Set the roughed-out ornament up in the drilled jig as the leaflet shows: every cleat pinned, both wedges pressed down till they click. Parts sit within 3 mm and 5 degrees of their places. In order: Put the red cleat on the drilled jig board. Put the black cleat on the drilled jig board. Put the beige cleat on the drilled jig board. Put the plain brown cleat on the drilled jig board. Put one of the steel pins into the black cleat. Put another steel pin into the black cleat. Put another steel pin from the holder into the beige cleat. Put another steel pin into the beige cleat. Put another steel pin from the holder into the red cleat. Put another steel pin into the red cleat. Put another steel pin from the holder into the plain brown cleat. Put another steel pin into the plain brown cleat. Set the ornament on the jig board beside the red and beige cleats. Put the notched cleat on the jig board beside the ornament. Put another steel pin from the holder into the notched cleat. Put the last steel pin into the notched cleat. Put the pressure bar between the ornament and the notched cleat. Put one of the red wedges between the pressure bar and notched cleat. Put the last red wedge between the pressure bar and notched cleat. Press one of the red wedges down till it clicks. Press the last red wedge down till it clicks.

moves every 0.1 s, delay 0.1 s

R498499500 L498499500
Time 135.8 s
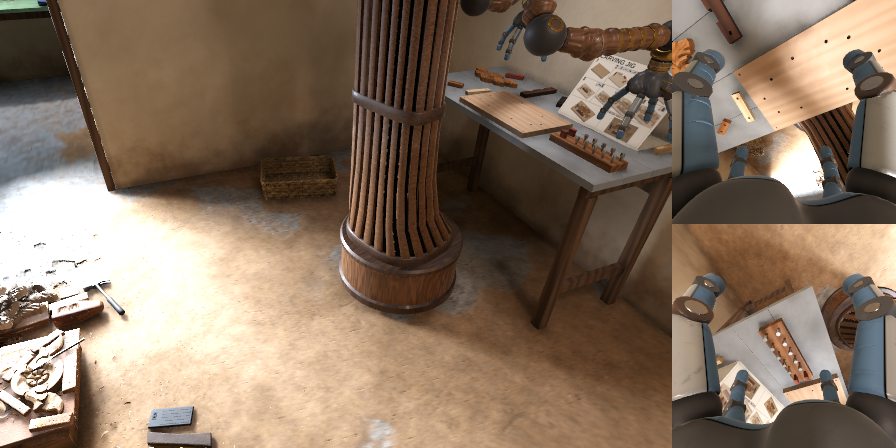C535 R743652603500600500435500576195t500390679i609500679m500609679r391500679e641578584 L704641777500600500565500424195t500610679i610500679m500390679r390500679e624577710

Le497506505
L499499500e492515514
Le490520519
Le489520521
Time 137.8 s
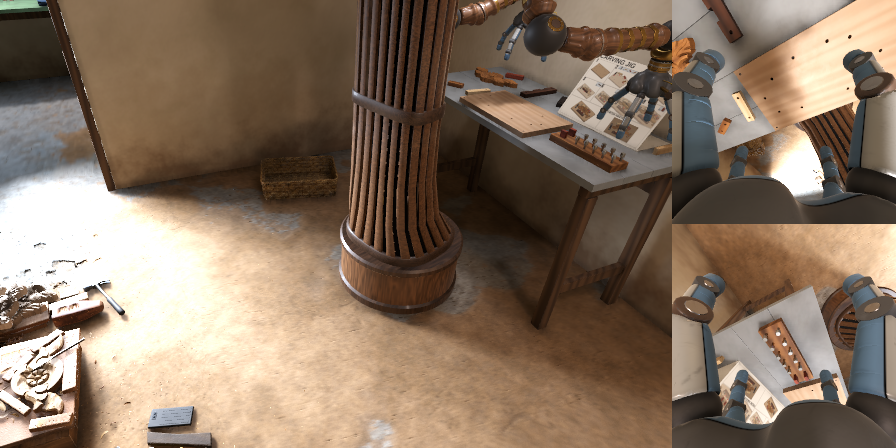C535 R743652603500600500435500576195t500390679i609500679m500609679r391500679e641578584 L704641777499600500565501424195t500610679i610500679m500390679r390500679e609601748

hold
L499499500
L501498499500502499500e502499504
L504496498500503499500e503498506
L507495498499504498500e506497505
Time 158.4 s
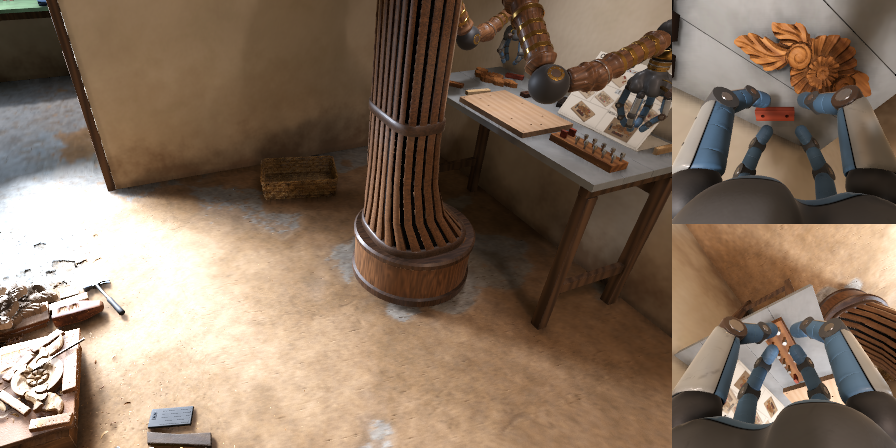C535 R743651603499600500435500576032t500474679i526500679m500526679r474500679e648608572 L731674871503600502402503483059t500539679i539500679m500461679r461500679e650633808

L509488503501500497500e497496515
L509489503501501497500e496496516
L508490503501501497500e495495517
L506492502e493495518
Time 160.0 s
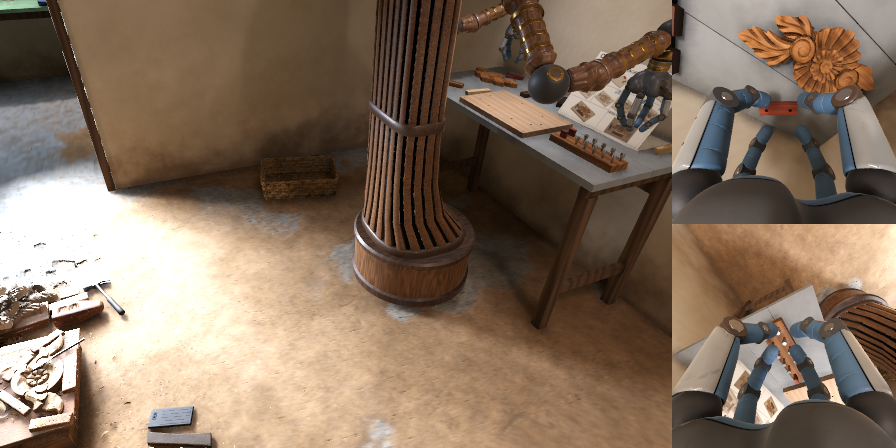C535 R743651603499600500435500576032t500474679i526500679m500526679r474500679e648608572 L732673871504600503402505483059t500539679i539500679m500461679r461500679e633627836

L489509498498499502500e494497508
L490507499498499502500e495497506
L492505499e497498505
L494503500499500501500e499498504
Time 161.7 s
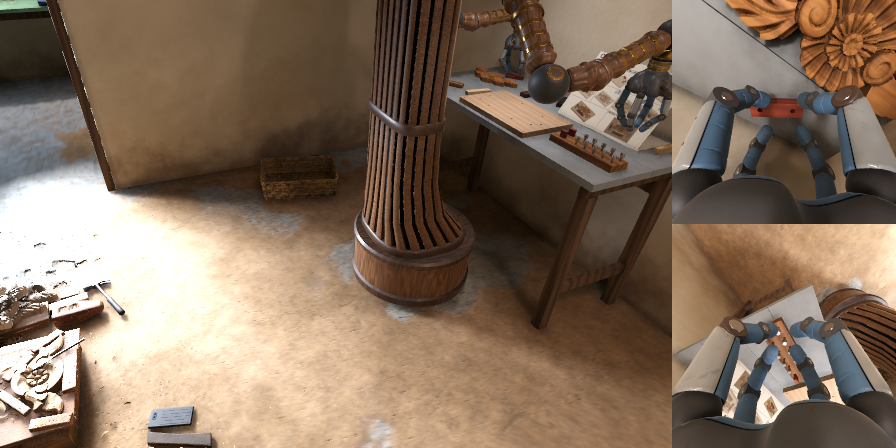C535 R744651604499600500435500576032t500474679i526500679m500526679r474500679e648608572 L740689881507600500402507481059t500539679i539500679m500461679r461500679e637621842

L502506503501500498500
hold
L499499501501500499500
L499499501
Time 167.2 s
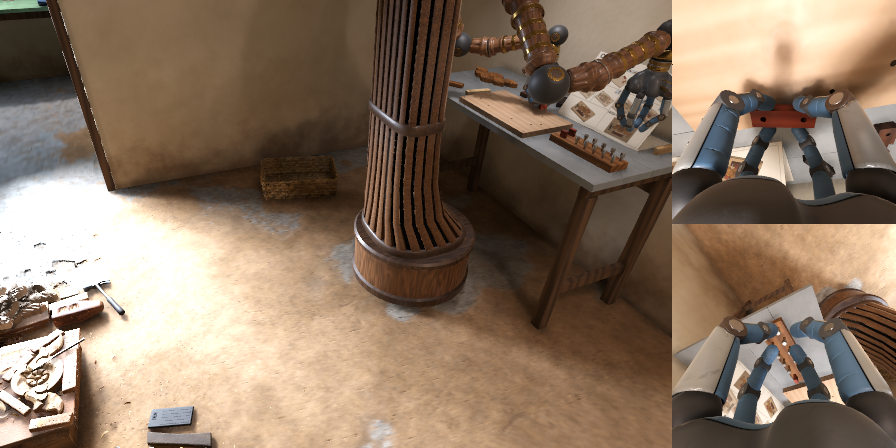C535 R743651603499600500435500576032t500474679i526500679m500526679r474500679e648608572 L727687749500600501419499559044t500531679i531501678m500468679r468499679e642639803

L496503481499505499500
L497503492
hold
L499499501
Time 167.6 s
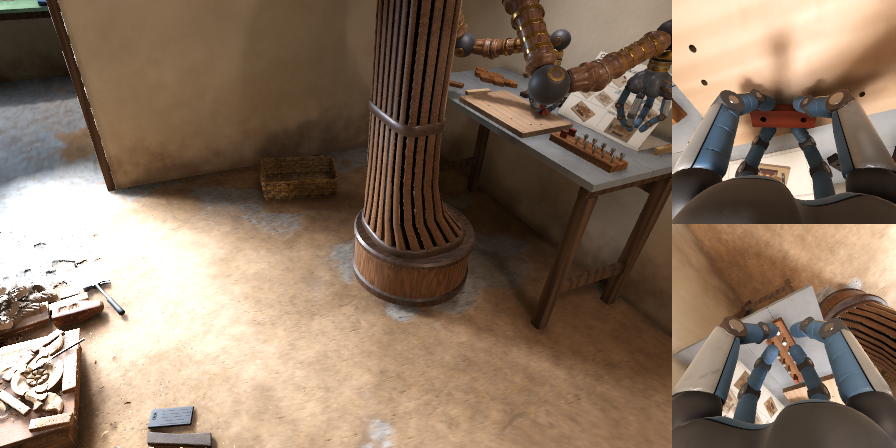C535 R743651603499600500435500576032t500474679i526500679m500526679r474500679e648608572 L726689739500600500424500565044t500531679i531501678m500468679r468499679e644639800

hold
hold
hold
L499502501500499500500
L500506502
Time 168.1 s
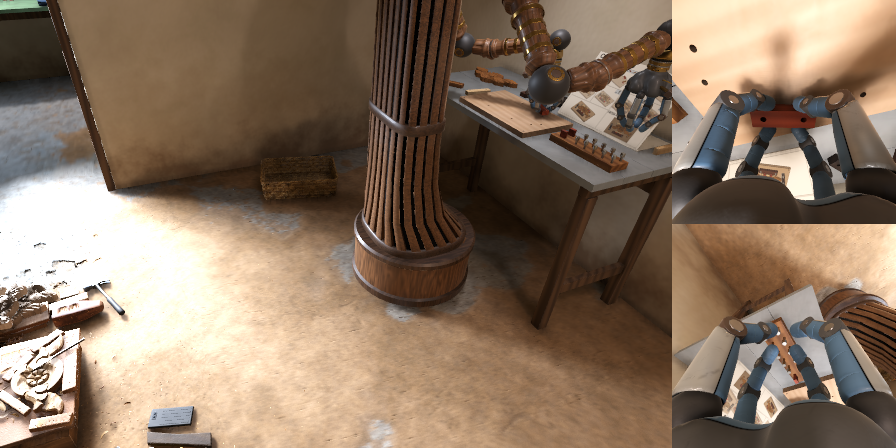C535 R743651603499600500435500576032t500474679i526500679m500526679r474500679e648608572 L726689739500600500424500565044t500531679i531501678m500468679r468499679e644639800

L500506501500499500500
L499504501
L498502501
hold
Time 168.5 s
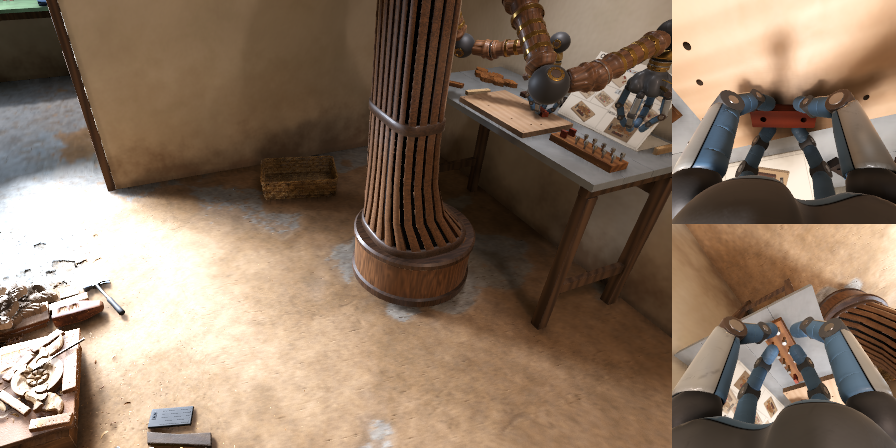C535 R743651604499600500435500576032t500474679i526500679m500526679r474500679e648608572 L726691739500600500423500564044t500531679i531501678m500468679r468499679e643640800

hold
L499500500
hold
Lt500498499i498498499m502502499r503502499
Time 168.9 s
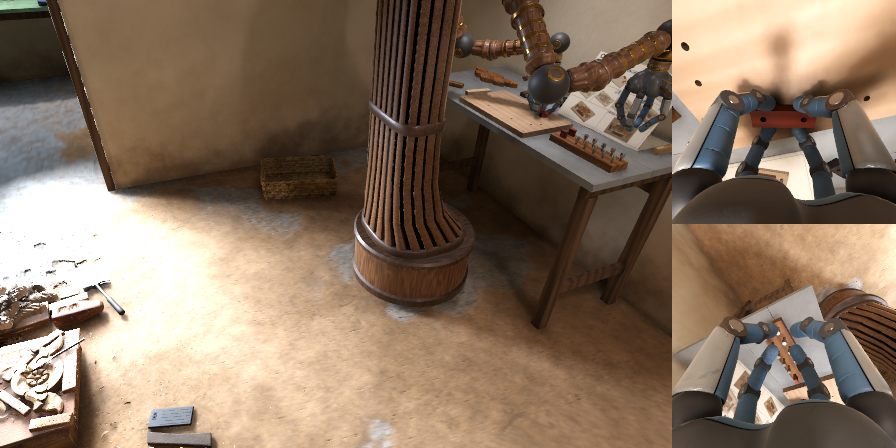C535 R743651604499600500435500576032t500474679i526500679m500526679r474500679e648608572 L726692739500600500423500564044t500532679i532501678m499468679r468499679e643640799

Lt500499500i500499500m500500501r501500500
L499501501t500501500i501500500m500499500r499500500
Lt500502500i502500500m500498500r498500500e504498503
Lt500503500i503499500m501498500r497501500
Lt500503500i503499500m501497500r497501500
Lt500509500i509499500m501492500r492501500
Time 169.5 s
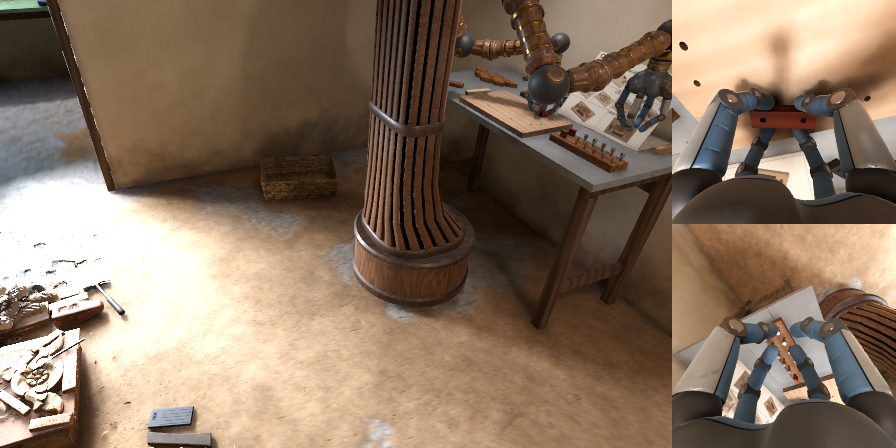C535 R743651604499600500435500576032t500474679i526500679m500526679r474500679e648608572 L726692739500600500423500564048t500534679i534501678m499466679r466499679e643639800

L498499500m500492500r492501500
L498495500
L499487500
L500482505
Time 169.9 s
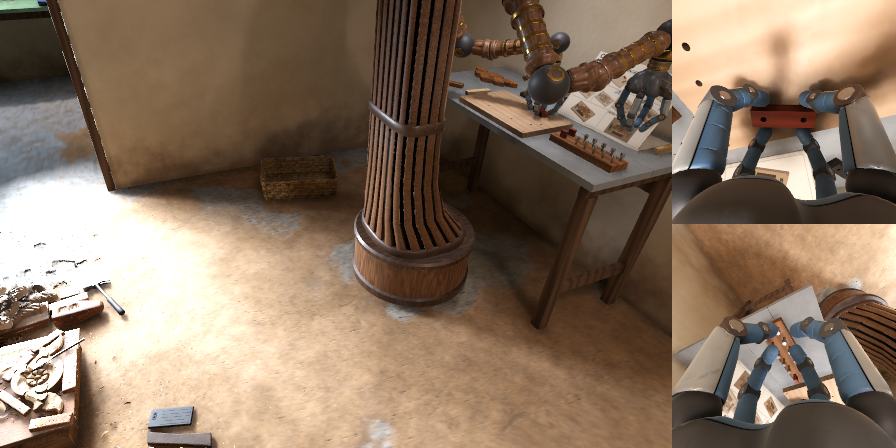C535 R743651603500600500435500576032t500474679i526500679m500526679r474500679e648608572 L726691739500600500423500564064t500542679i542500678m500458679r458500679e643639800

L501484513
L502489525
L504495538
L508500546
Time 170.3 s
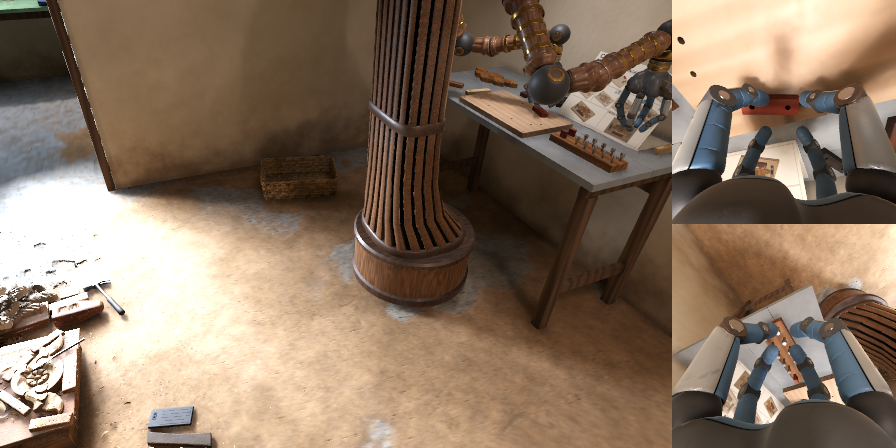C535 R743651603499600500435500576032t500474679i526500679m500526679r474500679e648608572 L728685747500600500423500564065t500543679i542500678m500458679r457500679e644639803

L511502548
L518502545e505489519
L526503540e515484519
L533503534500499500500
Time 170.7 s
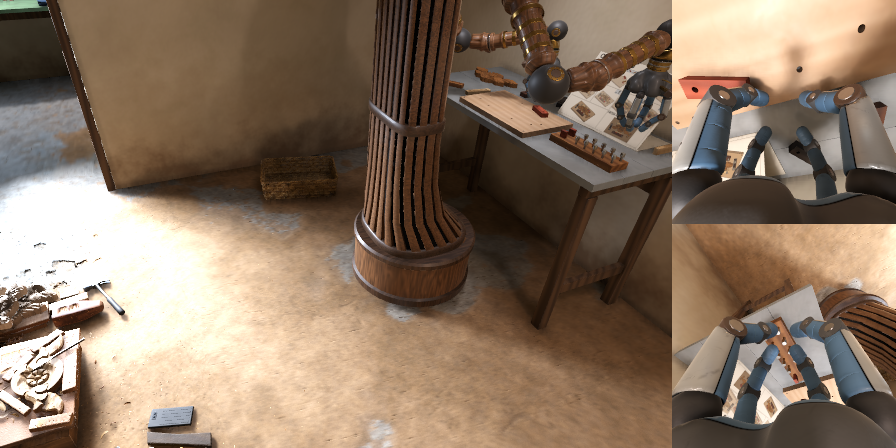C535 R743651604500600500435500576032t500474679i526500679m500526679r474500679e648608572 L735686768500600500423500564065t500543679i542500678m500458679r457500679e642637811

L540502526500498500500
L543501521500492500500
L541502518499484500500
L535501515498478500500
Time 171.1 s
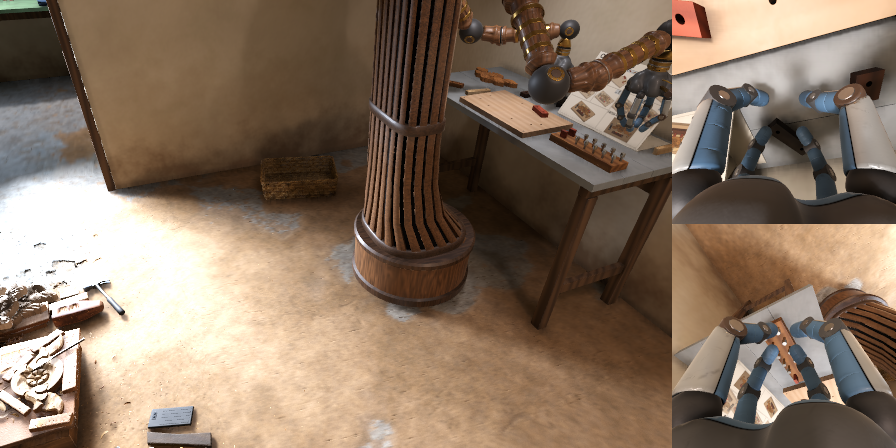C535 R743651604499600500435500576032t500474679i526500679m500526679r474500679e648608572 L753688779498600499417499556065t500543679i542500678m500458679r457500679e654627815

L528500512498474499500
L522500510498473499500
L518501508497473499500
L517502508497474499500e511492495
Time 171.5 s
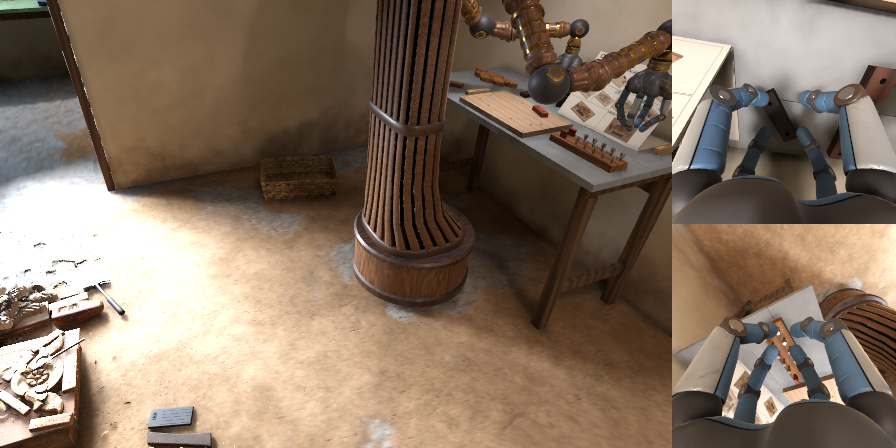C535 R743651604500600500435500576032t500474679i526500679m500526679r474500679e648608572 L765688784498600495402499520065t500543679i542500678m500458679r457500679e664621811

L515503508498476499500e510492496
L512505506498480499500
L508507503499487499500
L504506502500493499500
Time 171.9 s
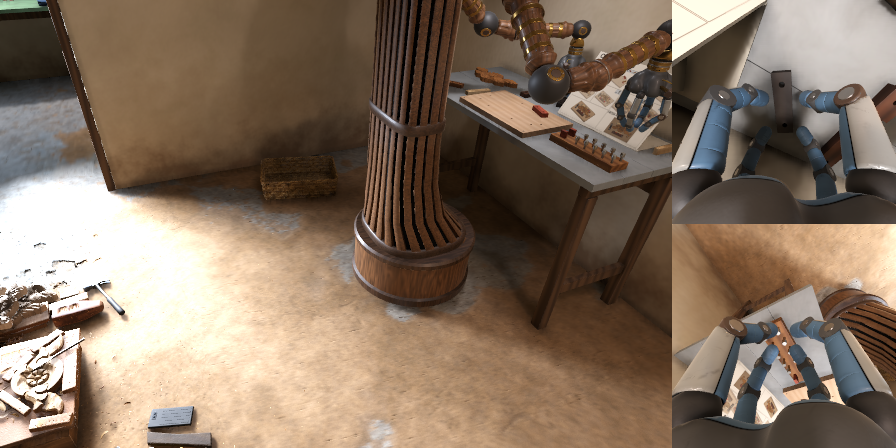C535 R743651604499600500435500576032t500474679i526500679m500526679r474500679e648608572 L773691787500600491401499485065t500543679i542500678m500458679r457500679e669618808

hold
hold
L498499501500500499500
hold
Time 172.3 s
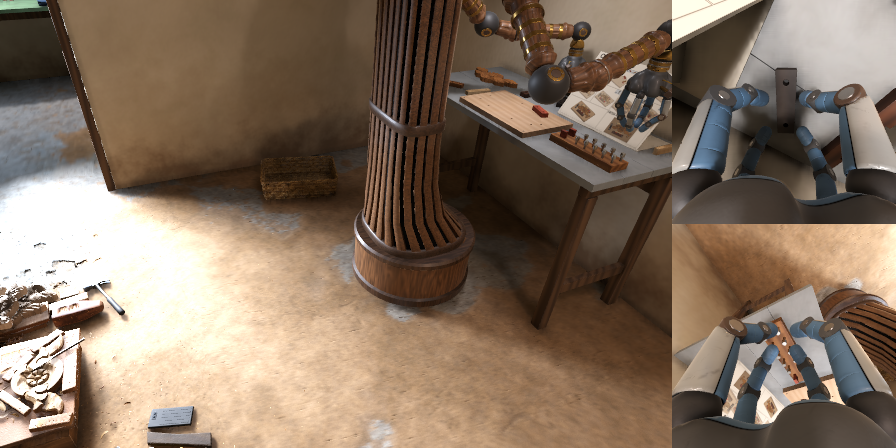C535 R743651603500600500435500576032t500474679i526500679m500526679r474500679e648608572 L773692787501600491401500483065t500543679i542500678m500458679r457500679e669618808

hold
L498505501t500495500i496500500m500506500r505500500
L498510502499500500500
L498512501t500495500m500506500r505500500
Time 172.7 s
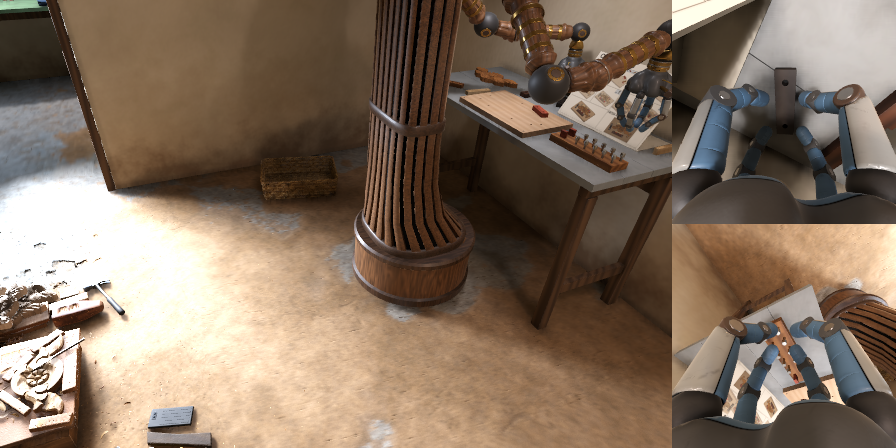C535 R743651603499600500435500576032t500474679i526500679m500526679r474500679e648608572 L773694787502600491401500483060t500540679i541500678m500460679r459500679e668619808

L498510501t500495500i496500501m500506500r506500500
L498506501t500495500i496500501m500506500r505500500
Lt500495500i495500500m500506500r506500500
Lt500495500i494500500m500506500r505500500
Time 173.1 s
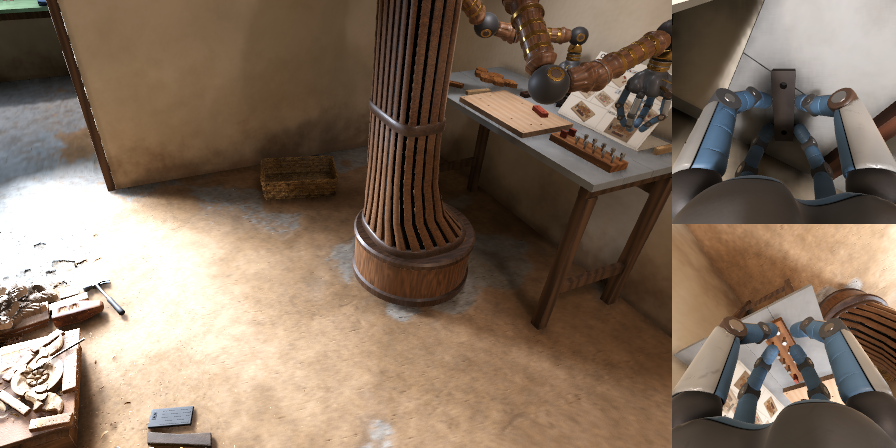C535 R743651604500600500435500576032t500474679i526500679m500526679r474500679e648608572 L773697787501599490401500483048t500534679i536500679m500467680r465500679e668619807

Lt500499500i494500500m500501499r500500499
Lt500498499i497500499m500505498r504500499
Lt500496498i494501497m499509496r507500497
Lm499508497
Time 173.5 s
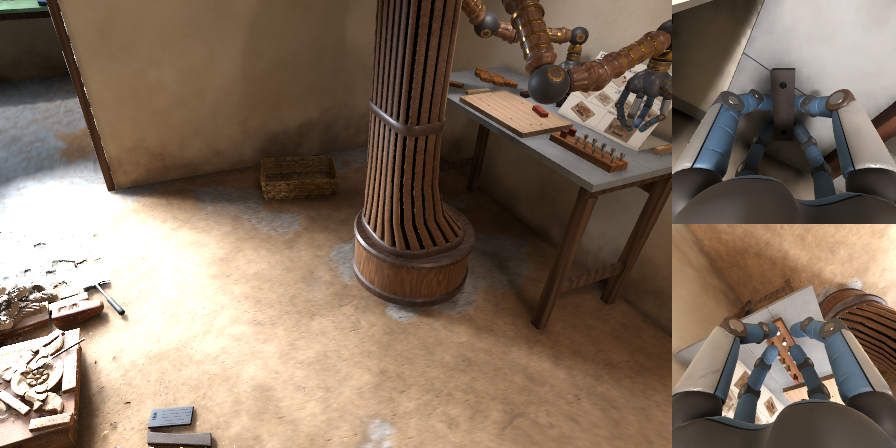C535 R743651604499600500435500576032t500474679i526500679m500526679r474500679e648608572 L773698787502599490401500483044t500532679i533499680m501468679r467500679e668619807

L498498500r506499497
L495492500r506498498
L489485501500501500500t500496498i496502498m498506498
L475483502500503500500
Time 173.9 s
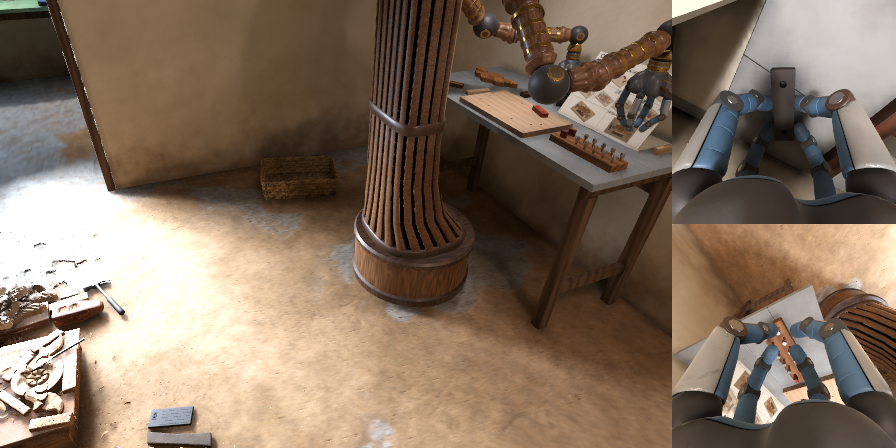C535 R743651603499600500435500576032t500474679i526500679m500526679r474500679e648608572 L772695787502599490401500483043t500532679i532499679m501470679r468501678e667620808

L461484503500504500500
L453489503500504500500e462525510
L450494503500505501500
L449497502500505501500i496503498m497506497r505497498
